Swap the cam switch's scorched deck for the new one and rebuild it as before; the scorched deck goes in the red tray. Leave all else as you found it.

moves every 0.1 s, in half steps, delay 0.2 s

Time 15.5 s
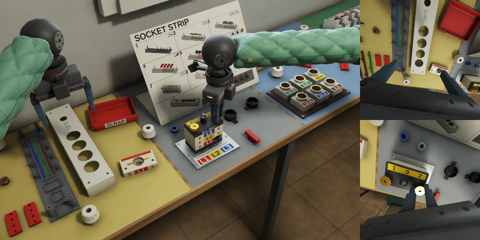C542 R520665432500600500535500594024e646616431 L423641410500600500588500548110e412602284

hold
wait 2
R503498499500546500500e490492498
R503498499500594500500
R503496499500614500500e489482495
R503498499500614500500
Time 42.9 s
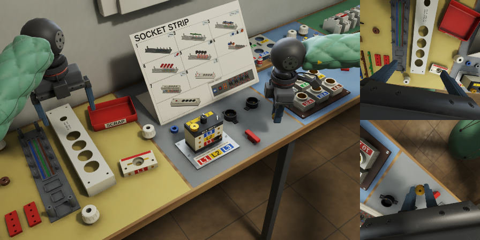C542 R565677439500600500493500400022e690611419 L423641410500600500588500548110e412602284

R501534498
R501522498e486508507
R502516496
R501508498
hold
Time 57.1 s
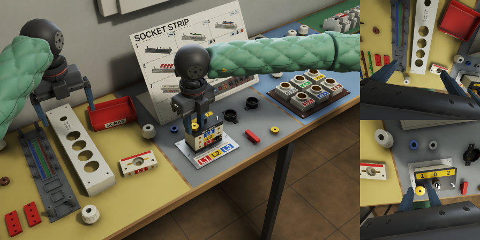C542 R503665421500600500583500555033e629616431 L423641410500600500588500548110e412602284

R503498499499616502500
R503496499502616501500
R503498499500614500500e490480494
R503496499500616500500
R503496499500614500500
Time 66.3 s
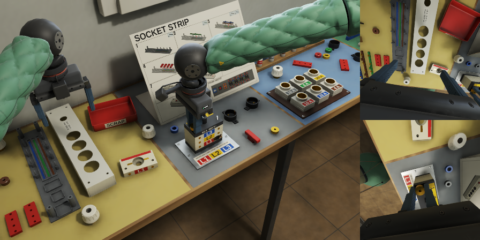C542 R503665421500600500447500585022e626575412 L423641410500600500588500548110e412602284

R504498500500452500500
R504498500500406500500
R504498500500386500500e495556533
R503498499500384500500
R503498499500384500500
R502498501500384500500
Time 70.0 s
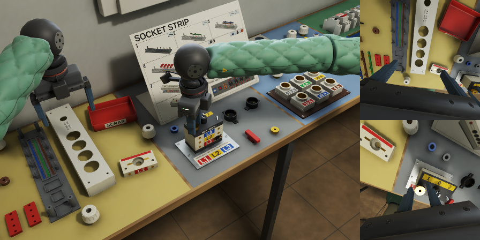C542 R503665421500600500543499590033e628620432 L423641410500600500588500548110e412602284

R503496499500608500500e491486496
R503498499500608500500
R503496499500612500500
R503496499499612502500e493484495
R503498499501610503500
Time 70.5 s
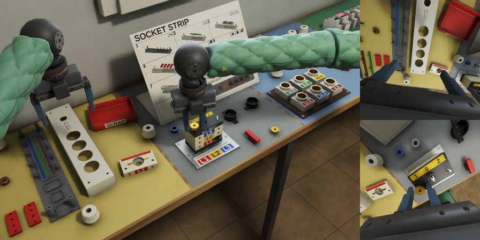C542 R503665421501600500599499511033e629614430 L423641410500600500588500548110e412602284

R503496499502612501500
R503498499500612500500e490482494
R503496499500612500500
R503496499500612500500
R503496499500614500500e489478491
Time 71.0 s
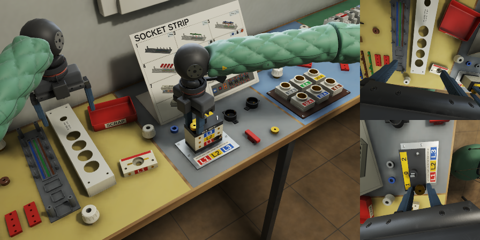C542 R503665421500600500561500421033e629608428 L423641410500600500588500548110e412602284

R503496499499616502500
R503496499502616501500e489474489
R504498500502614501500
R503498499500618500500e486472488
R503496499499618502500
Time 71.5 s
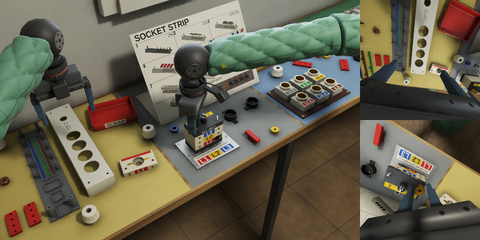C542 R503665421500600500453501412033e629597424 L423641410500600500588500548110e412602284

R503494499500614500500
R503496499500618500500e483470484
R503498499500616500500
R503498499500594500479
R503496499500550500500
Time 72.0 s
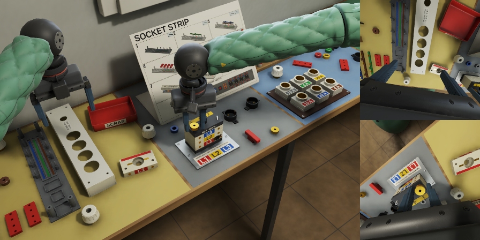C542 R503665421500600500401500489033e629589421 L423641410500600500588500548110e412602284

R502496501
hold
R504498502502500501500
hold
hold
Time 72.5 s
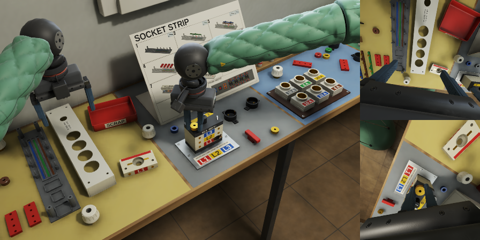C542 R503665421500600500403500522022e628585419 L423641410500600500588500548110e412602284

hold
R502498501500452500500e489524511
R502496501500404500500
R502496501500384500500
R502496501500380500500
R502496501500382500500e492548520
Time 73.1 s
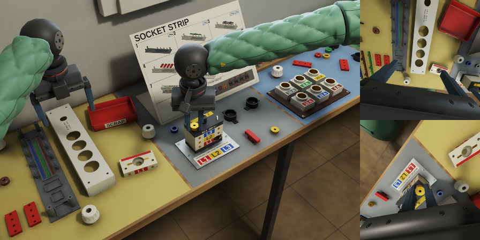C542 R503665421500600500402500479022e629590421 L423641410500600500588500548110e412602284

R502496501500382500500
R502496501500378500500
R500496500500382500500e491544518
R500494500499380502500
R501494498499380502500
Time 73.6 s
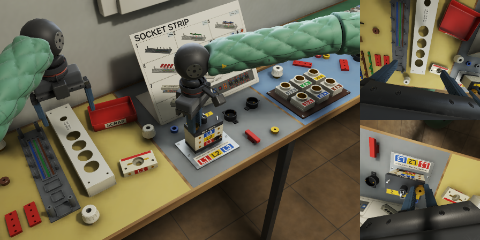C542 R503665421501600500461500408022e629599425 L423641410500600500588500548110e412602284

R501494498500384500500e488540513
R501494498500384500500
R501494498500386500500
R501494498500388500500e487536510
R502494496498386499500
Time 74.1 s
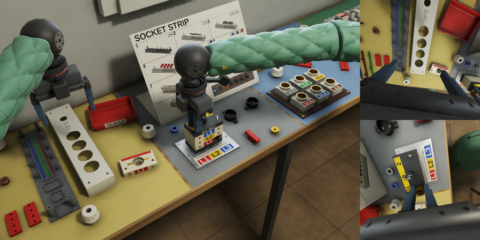C542 R503665421500600501561500421022e630607428 L423641410500600500588500548110e412602284

R502494496498388499500e488532508
R502492496498386499500
R502492496500386500500
R503492497500384500500e486534507
R503492497498388499500e487528506
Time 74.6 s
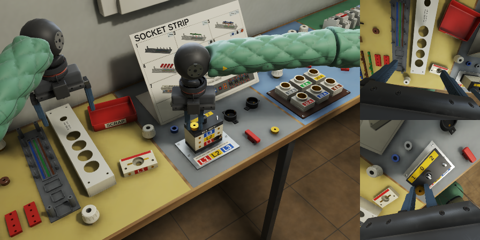C542 R503664421500600501598500520022e629615430 L423641410500600500588500548110e412602284

R503496497498386499500e487528506
R503496497500386500500
R503498499500406500500
R503498499500450500500
hold
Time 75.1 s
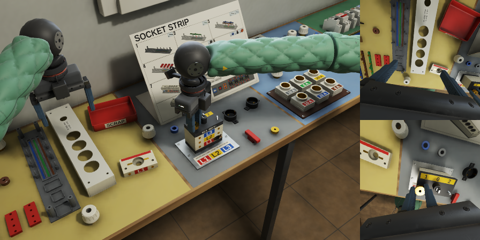C542 R503664421500600500543500590022e629619431 L423641410500600500588500548110e412602284

hold
R503484499
R503468499
R504458500500502500500
R506458500500506500500
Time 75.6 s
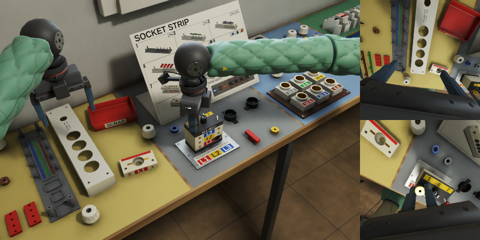C542 R503663421500600500522500598022e628621432 L423641410500600500588500548110e412602284

R515472506500522500500
R527490513500540500500e515494500
R540498523500562500500e532494500
R553496530500582500500e543494500
R558496532500592500500e548494500
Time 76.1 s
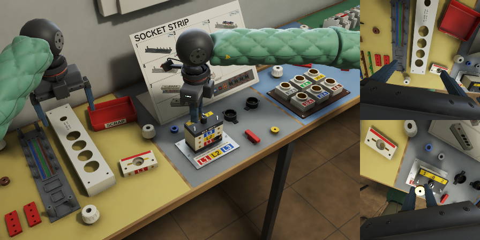C542 R505656422500600500537500593022e631617431 L423641410500600500588500548110e412602284

R559496535500596500500
R561496536500600500500
R559496535500598500500
R561498536500600500500e550494494
R561504536500600500500e548494494
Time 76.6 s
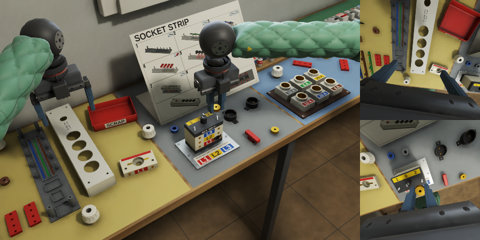C542 R520656431500600500594500535022e646613430 L423641410500600500588500548110e412602284

R561510536502602501500e550500494
R561520536500600500500e547508495
R561530536500598500500e545512496
R559534535500600500500e543514496
R557536534500598500500e541514495
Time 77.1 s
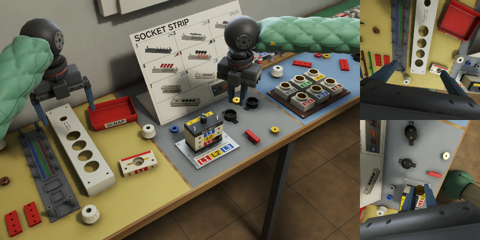C542 R536659441500600500584500446022e661612428 L423641410500600500588500548110e412602284

R556538533502592501500e538518496
R546546525502574501500e526522500
R530556516500552500500e514526503
R516562509500528500500e501530507
R506564502500510500500
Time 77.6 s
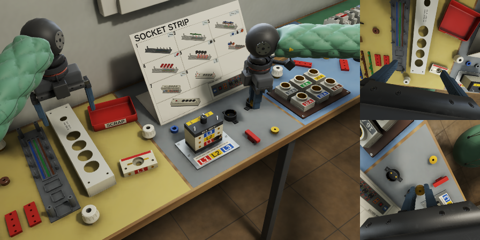C542 R550670450500600500517500401022e675614425 L423641410500600500588500548110e412602284

R503552499
R501538498
R501522498
R502516496
R502508496
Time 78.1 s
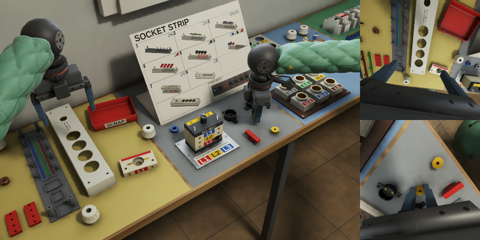C542 R552685451500600500504500400022e676621426 L423641410500600500588500548110e412602284

R501502498
hold
hold
R500498500500502500518
hold
R501498498
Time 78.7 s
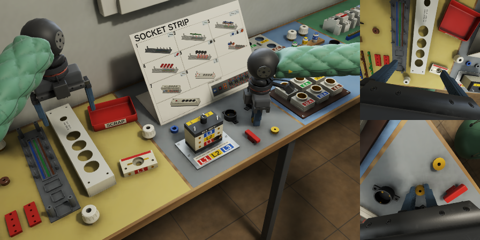C542 R552687451500600500504500400022e676622427 L423641410500600500588500548110e412602284

hold
R501490498
R501478498
R499458497500498500500
R497434497e486476498
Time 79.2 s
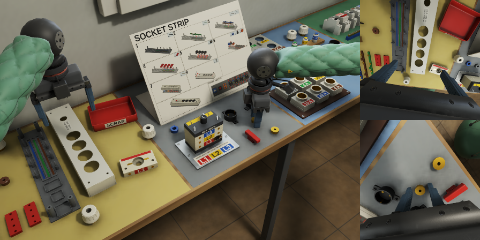C542 R552687451500600500503500400040e676622427 L423641410500600500588500548110e412602284

R487420490500494500534e477468499
R469414481502488501500e461464501
R446418469500480500500
R424424458500472500500
R410440451500466500500
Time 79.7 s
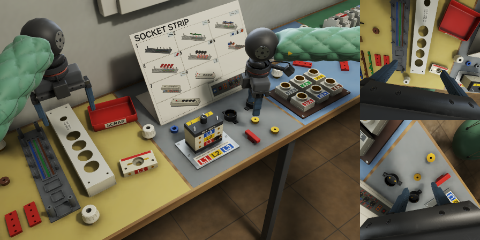C542 R547669448500600500510500401068e674614426 L423641410500600500588500548110e412602284

R401454445500462500500e392478510
R400470444500462500500e391484508
R404484444500464500500e394494507
R420494452500468500500e407504506
R439496464500476500500
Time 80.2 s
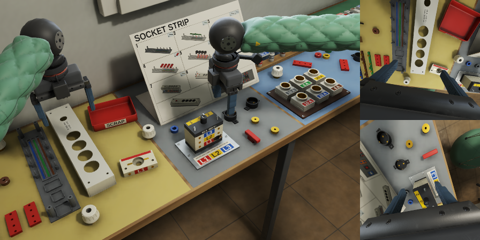C542 R522657435500600500541500409074e651606427 L423641410500600500588500548110e412602284

R463504479499484502500
R485516490
R499534497
R503552499502500501500
R503564499
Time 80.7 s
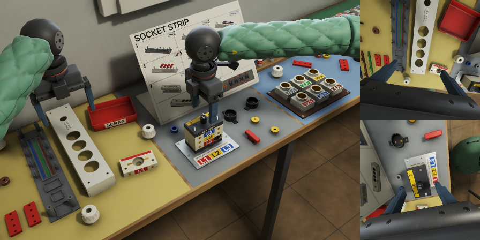C542 R510659429500600500555500417074e637607428 L423641410500600500588500548110e412602284

R503566499e487536510
R502558501e488532508
R503540499e491528507
R503524497500500500460e487522506
R503508499500500500460
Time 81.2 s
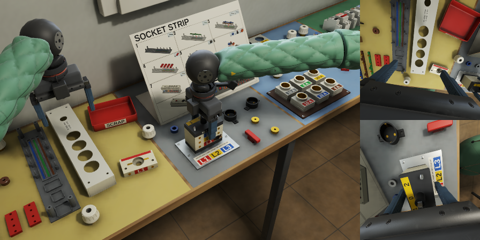C542 R509676429500600500556500417074e636613430 L423641410500600500588500548110e412602284

R503498499500500500460
R503496499499500502490
R503496499499500502490
R502496501500500500490
hold
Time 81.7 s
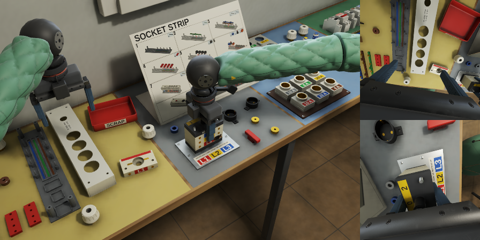C542 R510678429500600500556500417056e636615431 L423641410500600500588500548110e412602284

hold
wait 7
R502482496
R502468496
R503452499
R503442499
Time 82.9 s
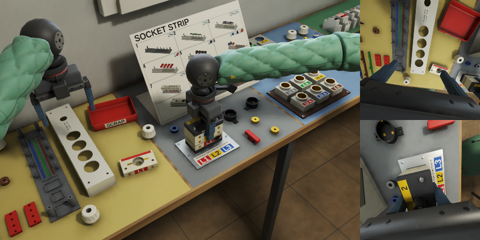C542 R509676429500600500556500417056e636615431 L423641410500600500588500548110e412602284

R503438499
R503440499e490480494
R503440499e488480493
R504440500e490482494
R513446505e497488497
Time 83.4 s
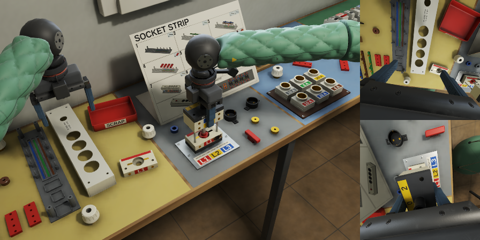C542 R509660429500600500556500417056e636607428 L423641410500600500588500548110e412602284

R525452512e510492497
R552468525e534502501
R577482538e559512502
R600486551e579518502
R612488558e589522499
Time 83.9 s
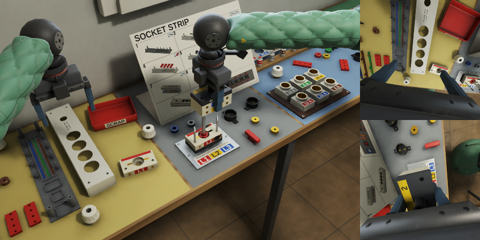C542 R517651433500600500556500417056e642604427 L423641410500600500588500548110e412602284

R618488561e590524496
R616488560e587524492
R618488561e584524489
R614488559e579524487
R612488558e573524484
